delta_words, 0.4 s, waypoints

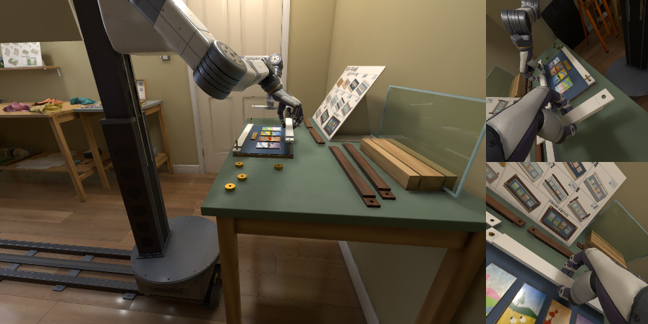R 173 212 837, 0 100 0, 99 0 -16, 21, tips 15 29 124, 23 65 125, 6 64 125, -10 43 56, -22 42 51. L 136 186 1124, 0 100 0, 18 0 98, 22, tips 15 -28 124, 24 -64 126, 7 -65 125, -10 -43 56, -22 -42 51. Base. Camera 1078, -1 40 92, 100 3 0

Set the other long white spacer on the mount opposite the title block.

R down 1 tipaway 0 close 15t501517495i499492498m500491496r500500500l500500500 L right 0 tipaway 0 close 15t502488497i499507498m500504499r500500500l500500500
